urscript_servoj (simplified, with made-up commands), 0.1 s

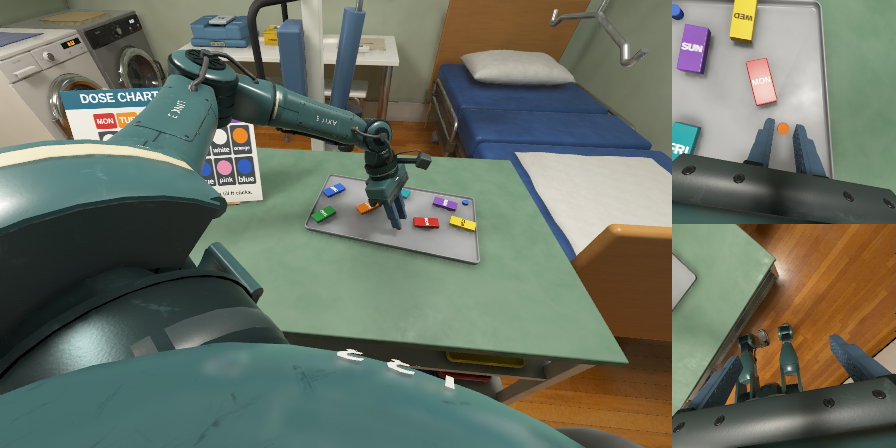R joints 134 45 -104 109 -56 97 -118, 375 -180 345, 0 0 -100, 0 -100 0, 110. L joints 91 56 -115 86 -64 51 -59, 512 272 33, 11 -42 -90, -97 -25 0, 25. Torso joints 372. Base. Head 45 47. Camera 86 56 499, 48 48 -73, 71 -71 0
right: servoj([2.3374, 0.7831, -1.8196, 1.8955, -0.9705, 1.6955, -2.0597])
right: rq_move(0)
left: servoj([1.5911, 0.9719, -2.0069, 1.4937, -1.1083, 0.8818, -1.0330])
left: rq_move(198)
set_torso([0.372])
set_base([0.000, 0.000, 0.0000])
set_head([0.7832, 0.8182])

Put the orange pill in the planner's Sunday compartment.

left: servoj([1.5684, 0.9533, -2.0108, 1.4876, -1.1245, 0.8501, -1.0241])
left: rq_move(209)
set_base([0.000, 0.000, 0.0001])
